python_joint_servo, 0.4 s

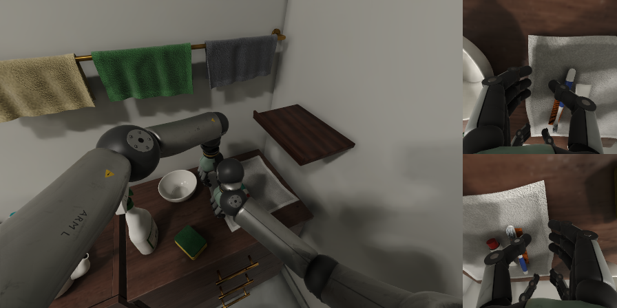R joints 25 6 -43 103 44 -115 -104, 523 -49 42, 16 4 -99, -26 97 0, 29, tips 0 -24 145, 23 22 147, 0 23 147, -23 22 147. L joints 93 -14 -133 39 -61 32 -104, 667 -9 46, 4 2 -100, 26 -96 -1, 28, tips 0 24 144, 23 -22 146, 0 -22 146, -23 -22 147. Torso joints 724. Base. Head -8 42. Camera 139 -12 657, 73 -10 -67, -14 -99 0
right.servo_j([0.438, 0.112, -0.759, 1.795, 0.766, -2.010, -1.812])
right.gripper.move(0.029)
right.move_thumb(0.000, -0.024, 0.145)
right.move_index(0.023, 0.022, 0.147)
right.move_middle(0.000, 0.023, 0.147)
right.move_ring(-0.023, 0.022, 0.147)
left.servo_j([1.627, -0.242, -2.324, 0.674, -1.064, 0.564, -1.814])
left.gripper.move(0.028)
left.move_thumb(0.000, 0.024, 0.144)
left.move_index(0.023, -0.022, 0.146)
left.move_middle(0.000, -0.022, 0.146)
left.move_ring(-0.023, -0.022, 0.147)
torso.move(0.724)
base.move(0.000, 0.000, 0.000)
head.move(-0.140, 0.732)

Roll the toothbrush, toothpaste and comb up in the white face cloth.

right.servo_j([0.427, 0.078, -0.728, 1.744, 0.750, -2.005, -1.866])
right.move_thumb(0.000, -0.024, 0.146)
left.servo_j([1.594, -0.263, -2.360, 0.623, -1.050, 0.593, -1.823])
left.gripper.move(0.029)
left.move_thumb(0.000, 0.024, 0.145)
left.move_middle(0.000, -0.023, 0.146)
left.move_ring(-0.023, -0.023, 0.146)
